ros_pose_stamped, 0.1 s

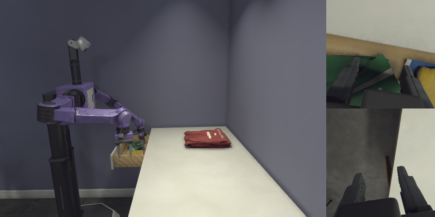R 376 -463 984, 0 0 -100, 99 12 0, 51. L 485 322 729, 11 -1 -99, -14 -99 0, 63. Base. Camera 464 -1547 1456, 11 97 -21, 99 -12 -3
right_pose: {position: {x: 0.3760, y: -0.4631, z: 0.9839}, orientation: {x: -0.664, y: -0.748, z: 0.001, w: 0.000}}
right_gripper: {position: 0.0506}
left_pose: {position: {x: 0.4847, y: 0.3217, z: 0.7289}, orientation: {x: 0.996, y: -0.072, z: 0.056, w: 0.003}}
left_gripper: {position: 0.0634}
base: {forward: 0.0000, left: 0.0000, turn_left: 0.000}

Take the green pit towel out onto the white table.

right_pose: {position: {x: 0.3757, y: -0.4632, z: 0.9839}, orientation: {x: -0.664, y: -0.748, z: 0.001, w: 0.000}}
left_pose: {position: {x: 0.4893, y: 0.3204, z: 0.7117}, orientation: {x: 0.995, y: -0.071, z: 0.067, w: 0.003}}
base: {forward: 0.0002, left: 0.0000, turn_left: 0.000}
